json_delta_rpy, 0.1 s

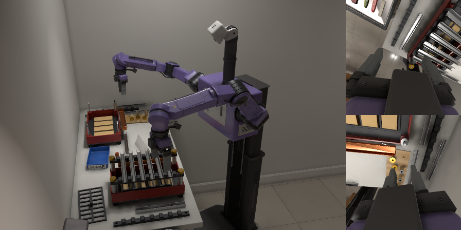R 404 -611 1078, 1 0 -100, -3 -100 0, 35. L 601 301 1162, 0 0 -100, 0 -100 0, 94. Base. Camera 1119 1344 1975, -43 -78 -46, -87 49 -1

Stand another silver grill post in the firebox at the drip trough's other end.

{"right": {"position": {"x": -16.1, "y": 4.8, "z": -20.8}, "rotation": {"roll": 0.1, "pitch": 0.0, "yaw": -1.8}}}
